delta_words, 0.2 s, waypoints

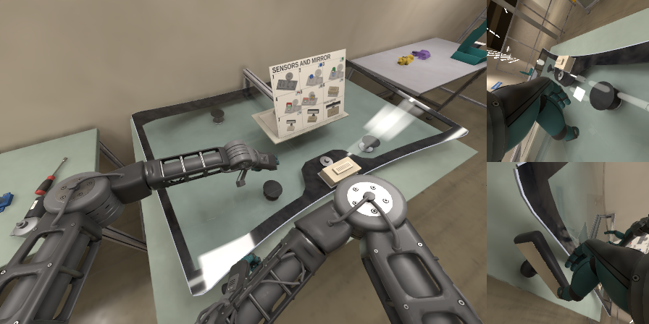R 39 577 9, 64 77 0, -25 21 95, 44, tips 15 17 124, 21 76 125, 4 76 125, -12 77 122. L 81 554 384, -4 90 42, -99 1 -10, 51, tips 15 -14 124, 21 -79 125, 4 -80 126, -13 -80 122. Base. Camera 1572, 0 80 60, 100 0 0

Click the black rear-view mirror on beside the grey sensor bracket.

R left 1 down 17 away 1 tipaway 0 open 1t500500500i500501500r500500500 L right 0 close 1t500500500
